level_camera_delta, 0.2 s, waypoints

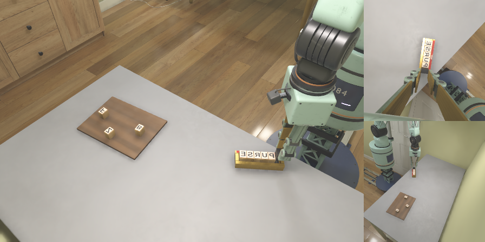R 270 655 487, 0 100 0, 8 0 100, 25. Base. Camera 730, -2 74 67, 100 2 0

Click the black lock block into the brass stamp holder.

R500506500500500500487 B500500500
